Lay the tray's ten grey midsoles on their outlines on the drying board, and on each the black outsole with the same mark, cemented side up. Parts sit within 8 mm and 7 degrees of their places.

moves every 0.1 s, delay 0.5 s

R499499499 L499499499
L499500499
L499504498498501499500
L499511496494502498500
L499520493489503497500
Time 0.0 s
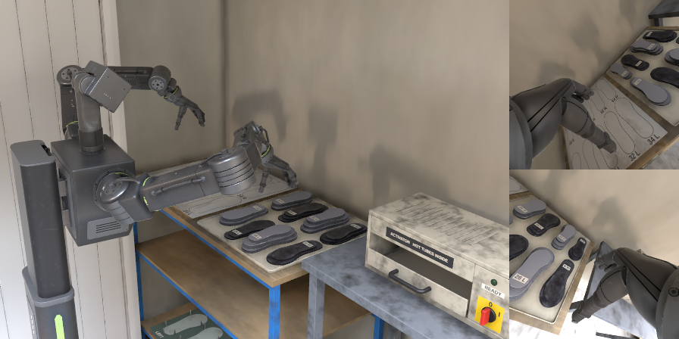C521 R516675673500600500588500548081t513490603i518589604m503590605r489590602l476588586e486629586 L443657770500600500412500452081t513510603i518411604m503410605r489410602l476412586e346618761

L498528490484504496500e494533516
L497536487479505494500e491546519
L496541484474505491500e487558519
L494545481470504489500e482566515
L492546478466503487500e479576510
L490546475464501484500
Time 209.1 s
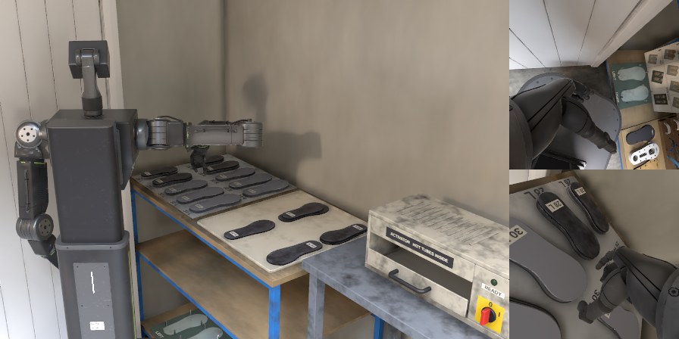C521 R448725828524597491447521582043t513502599i513577599m505536562r492533556l482533550e495662759 L364833762588548500541425448081t513510603i518411604m503410605r490410602l476412586e314731718

R560499460
R560499460
R560499459501500499500e487488460
R560499459502500499500e487495463
R560499458e487502464
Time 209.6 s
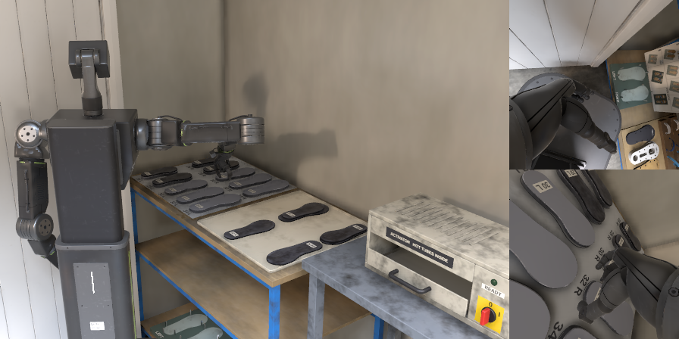C521 R473724812526596491447522582043t513502599i513577599m505536562r492533556l482533550e496651735 L364833762588548500541425448081t513510603i518411604m503410605r490410602l476412586e314731718

R559499457503499500500
R558499457504499500500
R558499457505499501500
R558499456506499502500
R558500456507498503500
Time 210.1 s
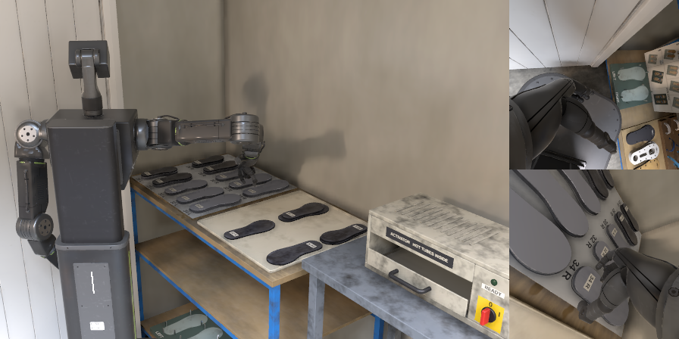C521 R497724796527596493448521583043t513502599i513577599m505536562r492533556l482533550e491645717 L364833762588548500541425448081t513510603i518411604m503410605r490410602l476412586e314731718

R557501455508498504500
R554502457509497504500
R549503461509497504500
R540503469508498504500
R530502477506498503500
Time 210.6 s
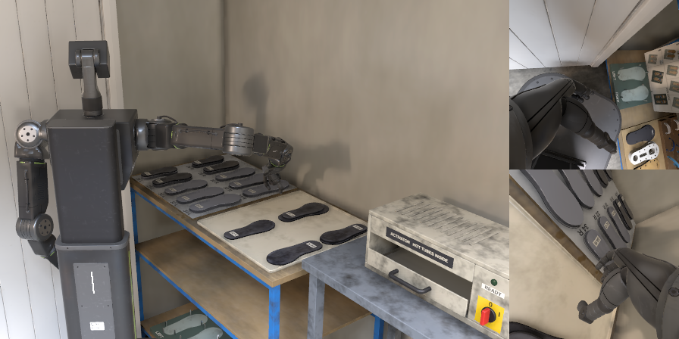C521 R519724781526597498447516583043t513502599i513577599m505536562r492533556l482533550e487650705 L364833762588548500541425448081t513510603i518411604m503410605r490410602l476412586e314731718

R519501485
hold
R503499497500500500500
hold
hold
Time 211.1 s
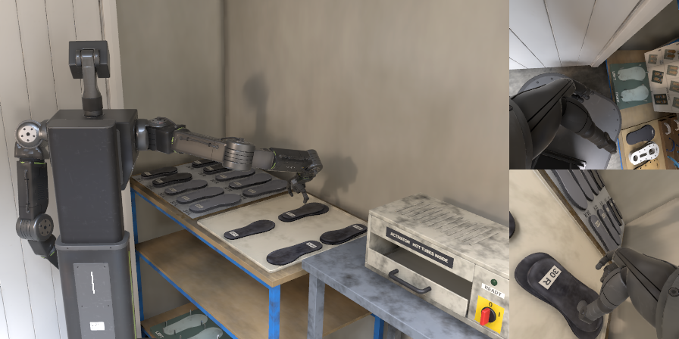C521 R541725764518598512444500583043t513502599i513577599m505536562r492533556l482533550e487662705 L364833762588548500541425448081t513510603i518411604m503410605r490410602l476412586e314731718

hold
hold
hold
R499499501
R499499502
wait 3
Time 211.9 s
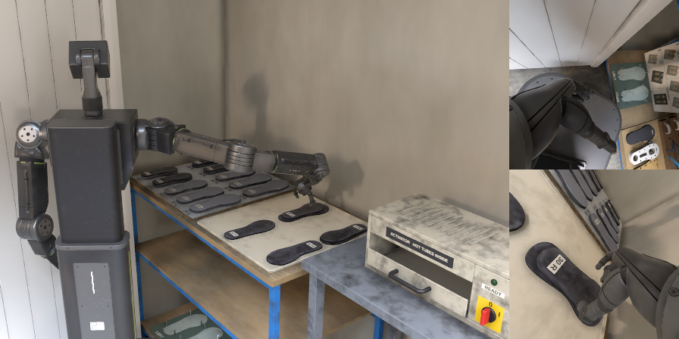C521 R545726761517597514443498582043t513502599i513577599m505536562r492533556l482533550e488664708 L364833762588548500541425448081t513510603i518411604m503410605r490410602l476412586e314731718

R499506501500499500500
R498512502500498500500
R498516502
R498518502500498499500
R499518501
R499518501
R499515501
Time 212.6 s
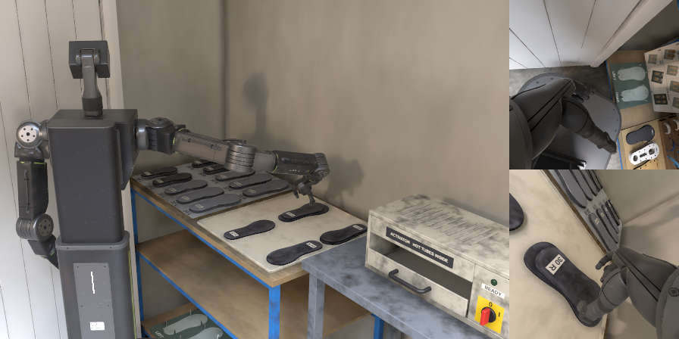C521 R545726761517597514443498582043t513502599i513577599m505536562r492533556l482533550e488664708 L364833762588548500541425448081t513510603i518411604m503410605r490410602l476412586e314731718

R499512501t500502498i500496497
R499509501t500505494i500494494
R499508500t500505494
R499507500t500504495i500496495
R499506500t500501501i500498500
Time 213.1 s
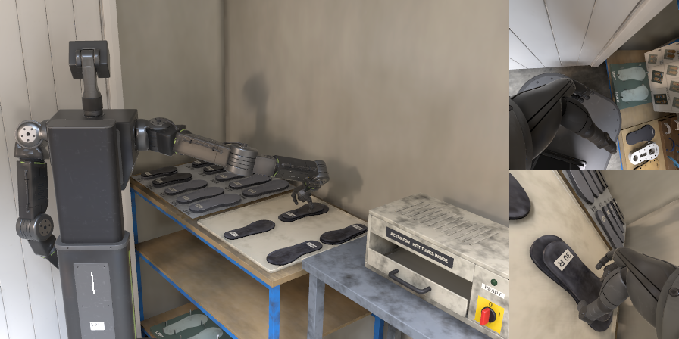C521 R544733762517597515441498580043t513502599i513577599m505536562r492533556l482533550e489668711 L364833762588548500541425448081t513510603i518411604m503410605r490410602l476412586e314731718

R499504500t500504503i500494501m500500499r500501499l500500499
R499503500i501493502m500500498r500500498l500500498
Rt500508498i501491498m500500497r500500497
Rt501509497l501500498
Rt501510497i502490497m500500497r500500498l501501498
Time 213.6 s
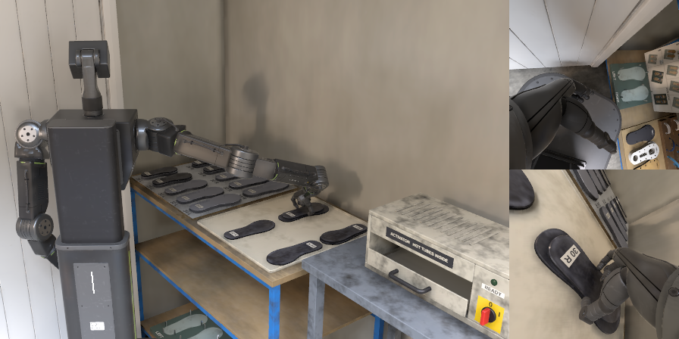C521 R545738762517597515441498580035t513507593i513572593m505536562r492533556l482533550e489670712 L364833762588548500541425448081t513510603i518411604m503410605r490410602l476412586e314731718

Rt501511498r500500498
Ri501489499m500500497r500500498l500500498
Rt501512499r500500498l500500498
R499501500t501513498i502488498m500500498r500501498
R499500500
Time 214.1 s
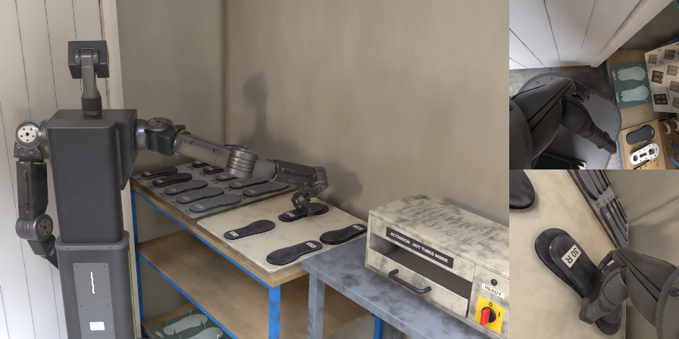C521 R544738762517597515441498581035t512506594i512571592m505537559r492534553l482533548e489671713 L364833762588548500541425448081t513510603i518411604m503410605r490410602l476412586e314731718

R499499500t501514498i502487498m500501498r500501498l500501499
R499498500
hold
R499497500
R499496500m500500499r500501499l500501499
R498495500
R498494500
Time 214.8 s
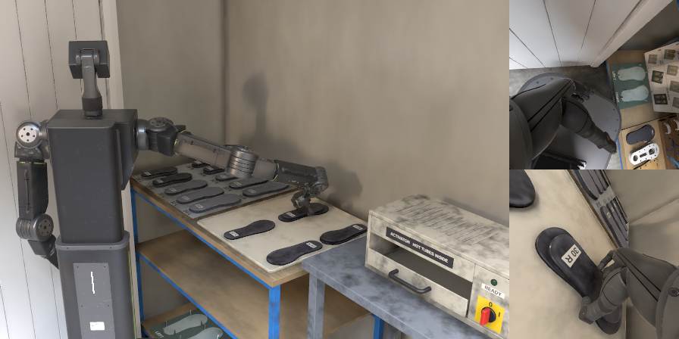C521 R545738762517597515441498581034t513507593i513570591m505537554r492535549l482534544e489671712 L364833762588548500541425448081t513510603i518411604m503410605r490410602l476412586e314731718

R499492500
R499488500
R499484500
R496479504
R492473510e499484493
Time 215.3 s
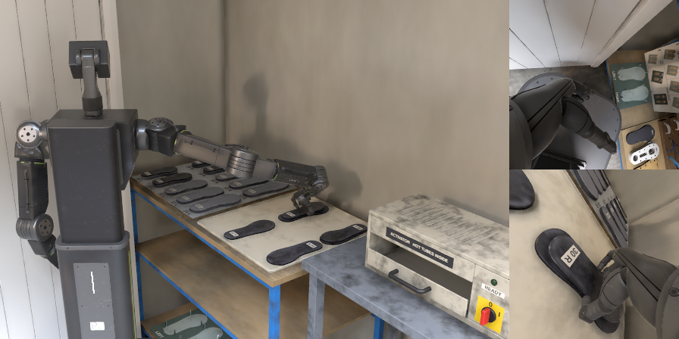C521 R544737762517597515441498580034t513508593i513570592m505538553r492536547l482535543e489670712 L364833762588548500541425448081t513510603i518411604m503410605r490410602l476412586e314731718

R484474520
R474480534
R466488546
R460493554
R458496557
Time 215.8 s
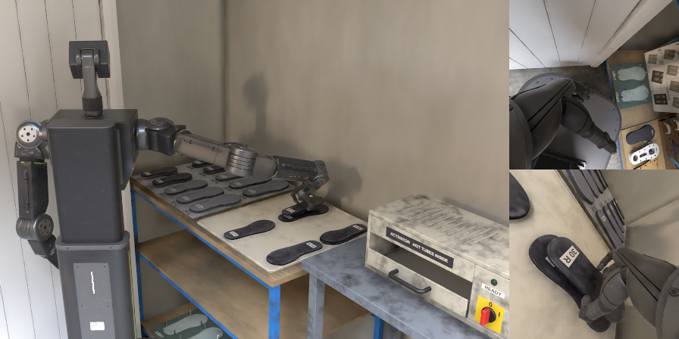C521 R544732762517597515441498581033t513508593i513570592m505538553r492536547l482535543e489668710 L364833762588548500541425448081t513510603i518411604m503410605r490410602l476412586e314731718

R456497558
R456497558
R456497558
R456497558
R456498559
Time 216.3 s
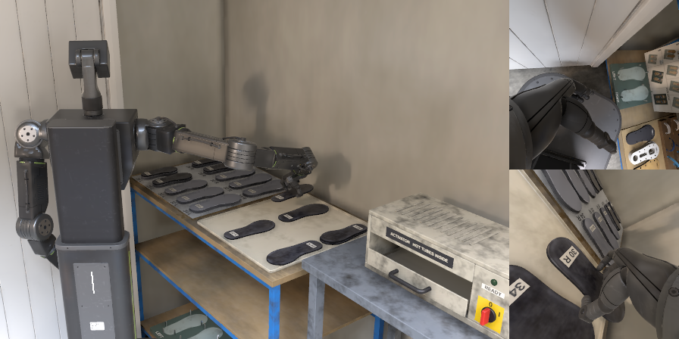C521 R533726778518597514441499581033t513508593i513570592m505538553r492536547l482535543e488662708 L364833762588548500541425448081t513510603i518411604m503410605r490410602l476412586e314731718

R456498559
R456498558
R458497555
R462497549
R468497540
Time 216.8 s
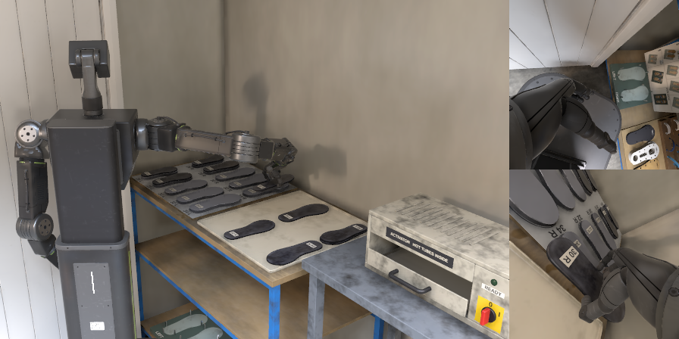C521 R517725801518597514441499581033t513508593i513570592m505538553r492536547l482535543e491659715 L364833762588548500541425448081t513510603i518411604m503410605r490410602l476412586e314731718

R476498530
R484498520t499512498
hold
hold
hold
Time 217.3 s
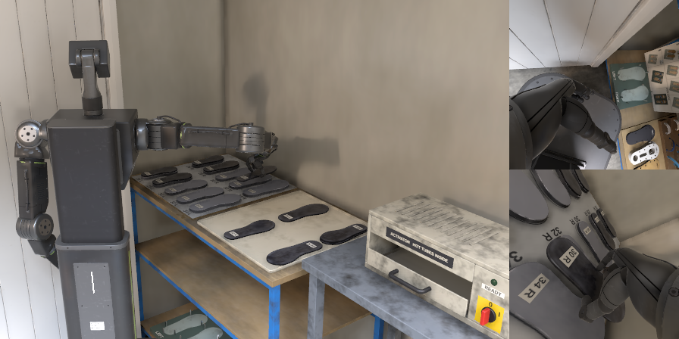C521 R501724823518597514441499581033t513508593i513570592m505538553r492536547l482535543e496657730 L364833762588548500541425448081t513510603i518411604m503410605r490410602l476412586e314731718

hold
hold
hold
R499499499
hold
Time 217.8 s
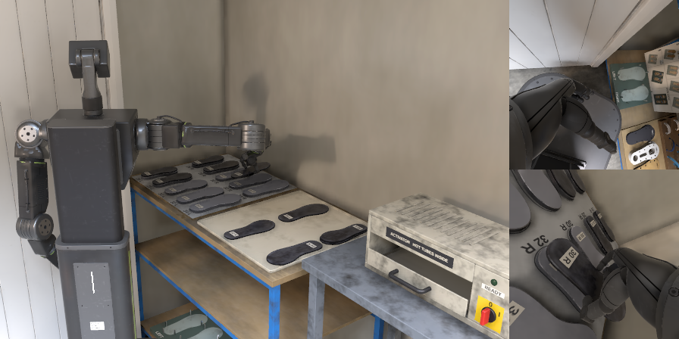C521 R496724830517597515441498581033t512509592i513571592m505538553r492536547l482535543e496657737 L364833762588548500541425448081t513510603i518411604m503410605r490410602l476412586e314731718

hold
R493499506500501500500
R487500514
R480500523500501500500
R474501531500502500500
R470501537t501511499i501487497
R467502541501502500500
R469507538501502500500
R474513531
R483518519
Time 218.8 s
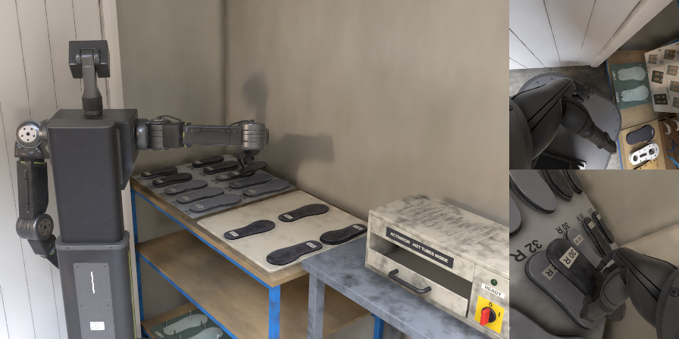C521 R492724834517597514442498581033t512509592i513571592m505538553r492536547l482535543e497657740 L364833762588548500541425448081t513510603i518411604m503410605r490410602l476412586e314731718

R491519509501501500500
R497517502
R499514499500501500500t502509499i501490498
R499510499t500503500i500497500
Rt500499501i500500501
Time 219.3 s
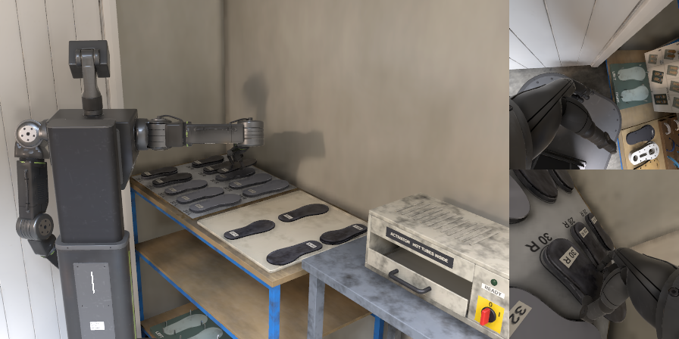C521 R481728849518597514444498583033t512508592i512571592m505538553r492536547l482535543e496660754 L364833762588548500541425448081t513510603i518411604m503410605r490410602l476412586e314731718

Rt500498502i500501502
Rt500498503i500502503
R499498499t499498503i500503504
R499496499t499496505i500506507m500500501r500500501l500499501
R499495500t500493507i501507508m500499505r500499504l500500502
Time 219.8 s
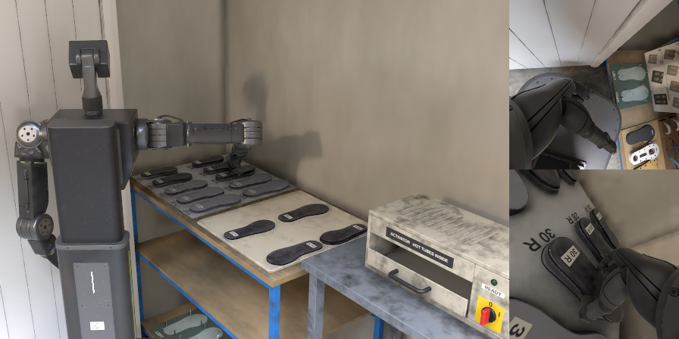C521 R480734850518597514445498583034t513508593i512571593m505538553r492536547l482535543e495662759 L364833762588548500541425448081t513510603i518411604m503410605r490410602l476412586e314731718

R499494500i501504506m500500505r500499503l500499503
R499495499i500501502m500500505r500499506l501497503
R499495499i500499500m500500505r500499504l501498504
Rr500499504
Rm500500503l500500502
